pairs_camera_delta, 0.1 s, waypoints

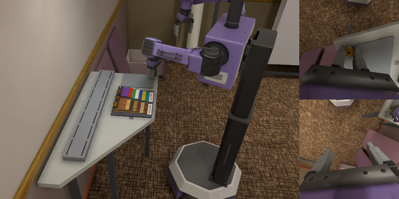R 218 -440 1639, -3 78 62, -91 24 -34, 94. L 26 -160 1658, -2 78 63, -51 53 -68, 25. Base. Camera 935, 2 -78 -63

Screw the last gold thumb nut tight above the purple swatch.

R: position x=+0 y=+0 z=+0 rotation rx=+0.0 ry=-0.3 rz=-0.5 | L: position x=-20 y=-11 z=-34 rotation rx=+0.2 ry=-7.6 rz=-6.0 grip=-9 | base forward=+0 left=+0 turn_left=+0.0
